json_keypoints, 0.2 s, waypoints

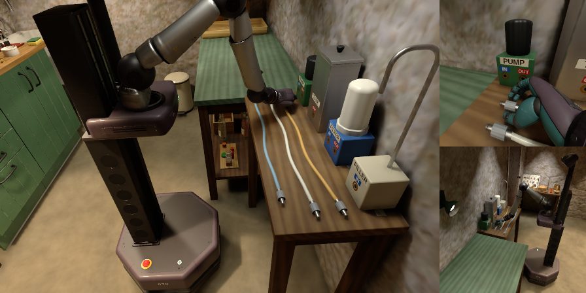R 593 244 818, 14 65 -75, 98 2 19, 33, tips 17 23 125, 24 71 125, 6 72 125, -10 40 66, -21 39 60. Base. Camera 333 -790 1402, -3 78 -62, 100 -2 -7
{"arm": {"points": [576.3, 166.3, 907.9, 566.7, 243.8, 812.9, 618.7, 244.7, 823.2], "thumb": [16.6, 23.4, 124.5], "index": [23.8, 71.1, 125.2], "middle": [5.9, 71.9, 125.3], "ring": [-10.0, 40.4, 66.0], "little": [-21.4, 39.5, 59.6]}, "base": [0.0, 0.0, 0.000]}

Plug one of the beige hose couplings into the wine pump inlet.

{"arm": {"points": [575.9, 166.9, 906.1, 571.0, 244.3, 811.8, 614.3, 245.0, 820.5], "thumb": [14.6, 28.4, 124.5], "index": [23.8, 67.1, 125.2], "middle": [5.9, 66.9, 125.3], "little": [-20.9, 39.5, 59.0]}, "base": [0.0, 0.1, 0.000]}
